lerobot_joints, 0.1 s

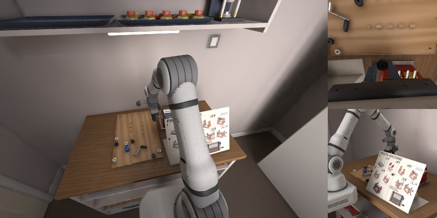R joints -11 32 102 0 46 -86, 587 100 1006, 0 0 -100, 99 10 0, 25. Torso joints 569. Base. Camera 6 135 1608, 73 -14 -67, -18 -98 0
{"j1.pos": -10.6, "j2.pos": 31.9, "j3.pos": 102.1, "j4.pos": 0.4, "j5.pos": 46.1, "j6.pos": -85.8, "grip.pos": 23, "t1.pos": 569.2, "forward.pos": 0.0, "left.pos": 0.0, "turn_left.pos": 0.0}

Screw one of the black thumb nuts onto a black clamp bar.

{"j1.pos": -6.1, "j2.pos": 30.5, "j3.pos": 99.0, "j4.pos": 0.4, "j5.pos": 50.7, "j6.pos": -87.2, "grip.pos": 0, "t1.pos": 569.1, "forward.pos": 0.1, "left.pos": 0.0, "turn_left.pos": 0.0}
